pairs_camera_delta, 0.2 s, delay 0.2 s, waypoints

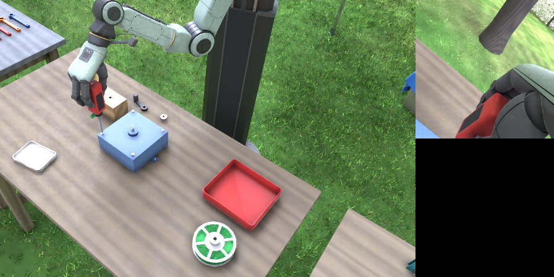R -352 -128 1136, -7 68 72, -52 59 -61, 35, tips 19 28 148, 30 83 150, 8 83 150, -14 52 68. Camera 1021, 7 -67 -74

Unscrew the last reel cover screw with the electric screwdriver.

position x=+2 y=-35 z=+5 rotation rx=+0.1 ry=+0.3 rz=-0.4 grip=-15 thumb thumb_x=+5 thumb_y=+42 thumb_z=-16 index index_x=-2 index_y=-21 index_z=-6 middle middle_x=-1 middle_y=-21 middle_z=-8 ring ring_x=+0 ring_y=+0 ring_z=+0
